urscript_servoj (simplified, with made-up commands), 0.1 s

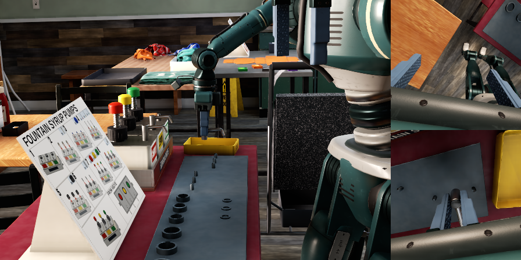R joints 78 111 -111 113 79 -58 25, 215 -531 95, 2 -2 -100, -36 -93 1, 16. L joints -3 114 25 120 121 -95 38, 321 340 409, 0 0 -100, 0 -100 0, 110. Torso joints 480. Base. Camera 679 1116 499, -25 -94 -23, -96 26 -3
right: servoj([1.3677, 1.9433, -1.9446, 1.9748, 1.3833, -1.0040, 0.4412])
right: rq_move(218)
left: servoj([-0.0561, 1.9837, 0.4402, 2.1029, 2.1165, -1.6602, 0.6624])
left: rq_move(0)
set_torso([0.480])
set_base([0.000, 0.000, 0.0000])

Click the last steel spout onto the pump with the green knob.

right: servoj([1.4072, 1.9201, -1.8144, 1.8842, 1.4873, -1.1599, 0.3424])
right: rq_move(254)
left: servoj([-0.0557, 1.9881, 0.4437, 2.0973, 2.1218, -1.6630, 0.6597])
set_torso([0.478])
set_base([0.000, 0.000, -0.0005])
